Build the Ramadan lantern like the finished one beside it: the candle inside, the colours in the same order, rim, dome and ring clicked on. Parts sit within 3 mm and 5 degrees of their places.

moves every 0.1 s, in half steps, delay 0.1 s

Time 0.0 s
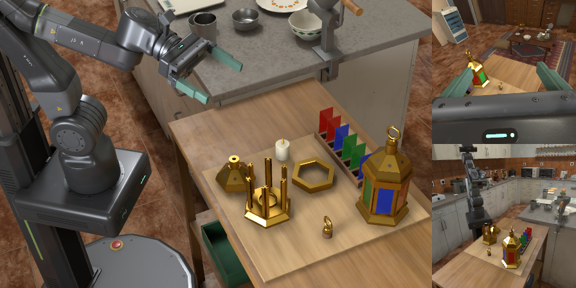C542 R491688504578529445442502418110e362638546

hold
B500496500
B502486499
B503473497
B505460495
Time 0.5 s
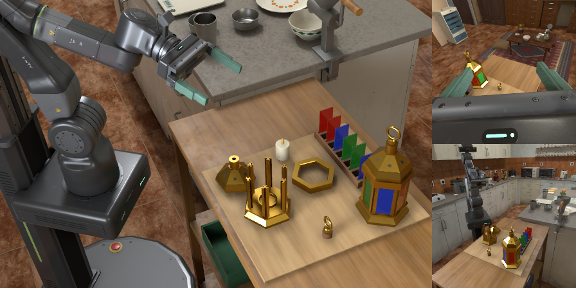C542 R490688501578529445442502418110e362638544

B506449495
B506442494
B506439494
R500500500 B507439494
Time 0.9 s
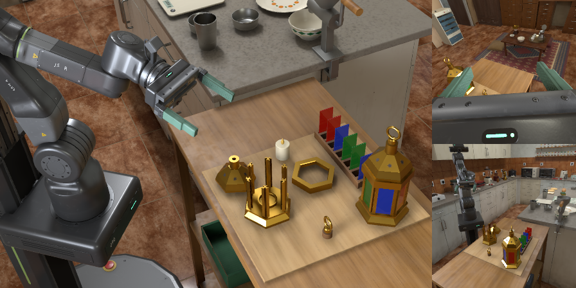C542 R485688476577529444441502420110e358638524

B507443494
B506449495
B504458496
B503470497
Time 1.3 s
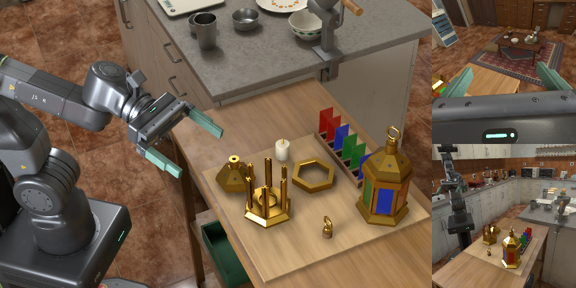C542 R479688450577529443440502420110e353638500

B502484498
hold
hold
hold
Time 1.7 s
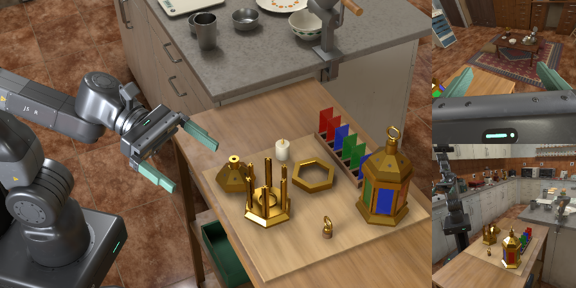C542 R478688443576529442439502421110e351638491

hold
hold
hold
hold
R506500509505502497500
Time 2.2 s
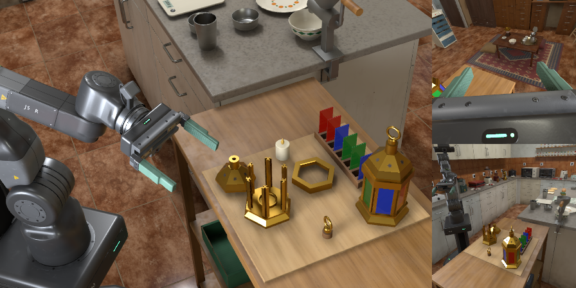C542 R478688444576529442439502421110e351638492

R511502520511506495500
R521506540522510490500
R530510558533514485500
R539518579544520480500
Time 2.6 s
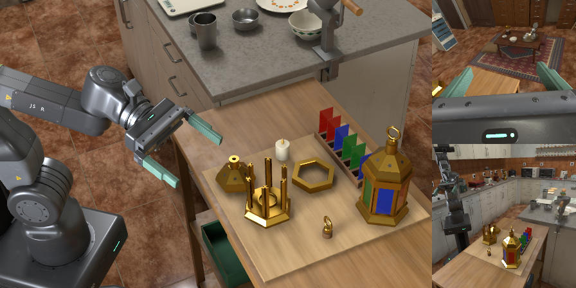C542 R480689449575531442436512424110e353637486

R546530595553526480500
R551540606559530480500
R553546608561532482500
R551552606560534484500
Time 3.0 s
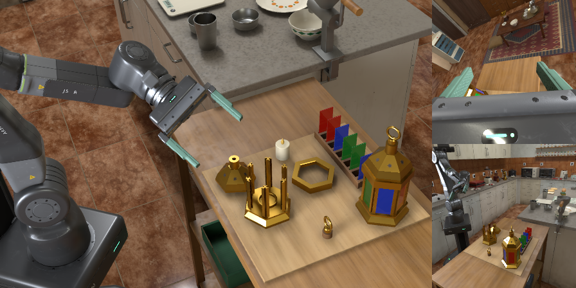C542 R489695468570542442428547448110e369633479

R549556605559534488460
R547562606558536493460
R546564604559536497460
R544568602558536499500
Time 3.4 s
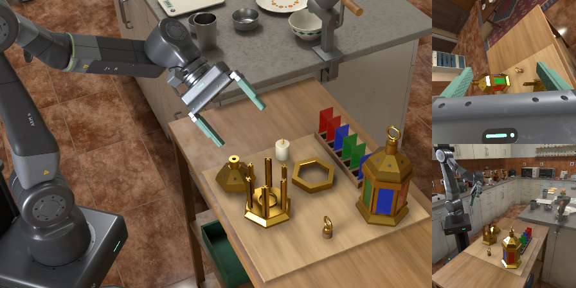C542 R500707491559561447426567494110e391632488

R541570601555536504469
R541572599552538509500
R540574597551538513500
R538578597548538516500
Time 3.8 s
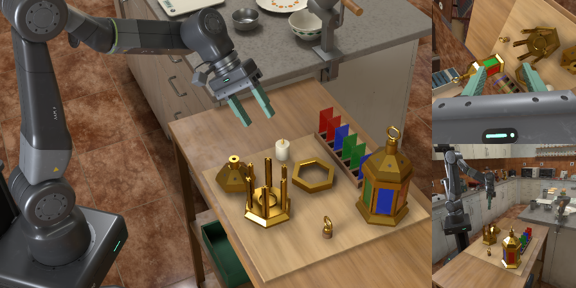C542 R510722514544581462430558542062e409636501

R535582594545538521500
R532584591542538526500
R529586587539536529500
R527588580535534530500
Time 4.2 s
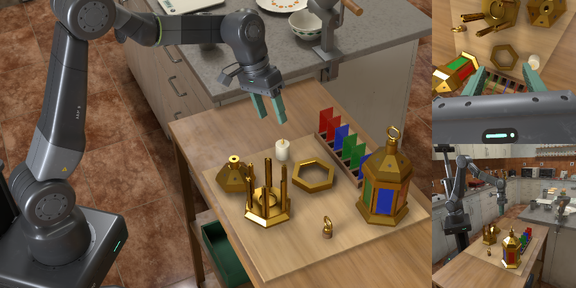C542 R518740535522596482441528576062e428645513

R523588571529530530500
R518580551518518520500
R513568532
R506546513
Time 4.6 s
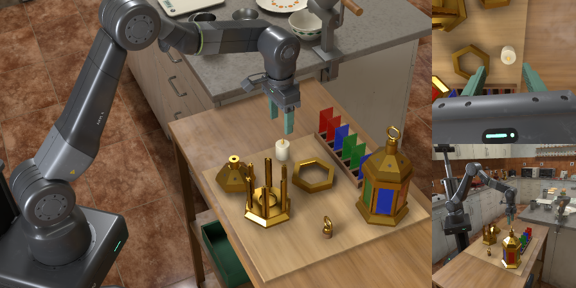C542 R523760551500600499456501590062e446659522

R499528504
R498512501
hold
hold
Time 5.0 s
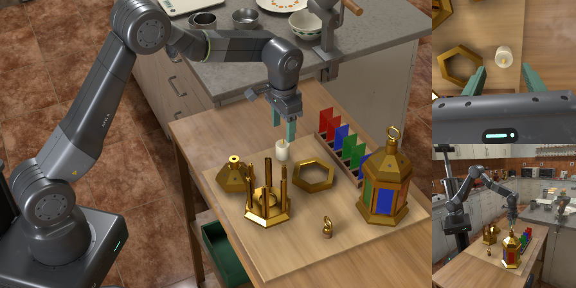C542 R524767553500600500456500590062e449662525

hold
hold
R497496497
R495496497
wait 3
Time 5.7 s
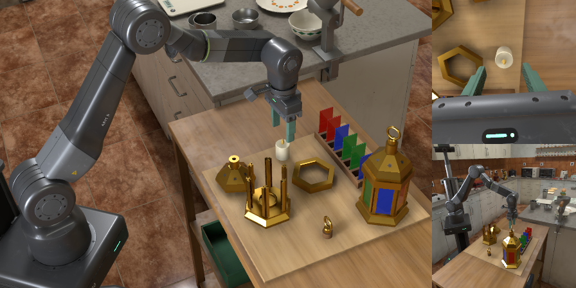C542 R524767552500600500456500590062e449662524

R498510499
R498526499
R498548499
R498558499
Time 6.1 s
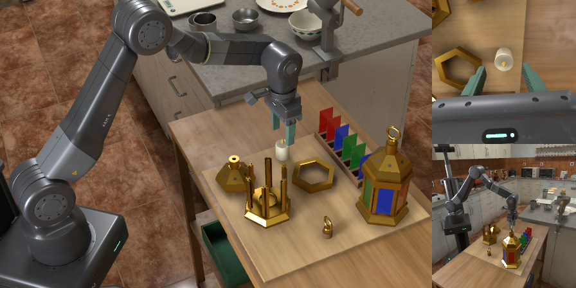C542 R524771552500600500456500590062e449663525

R498548499
R496530499
R496512499
R498502499
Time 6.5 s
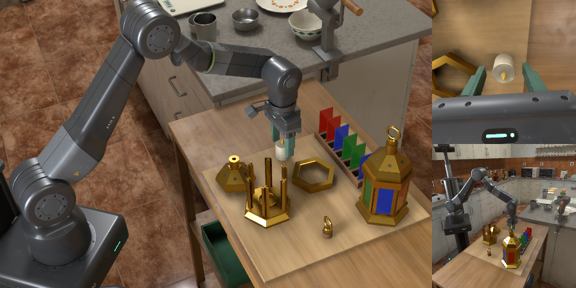C542 R524780552499600500456500590062e453667527

hold
R499498498502500499473
hold
R498498499500500500500
